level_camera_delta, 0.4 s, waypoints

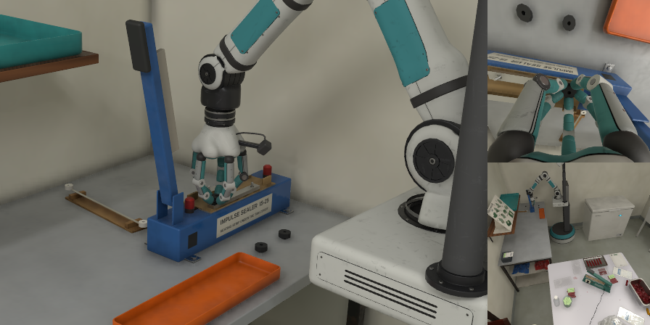R -25 600 1503, 0 100 0, -98 0 -18, 20, tips 0 -18 146, 17 -5 146, 9 15 146, -11 14 146, -16 -6 145. Base. Camera 1498, 2 33 94, 100 -5 0

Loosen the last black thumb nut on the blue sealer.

R501499499500403500485t500514492i482503490m491481488r512484488l516508490 B500500500
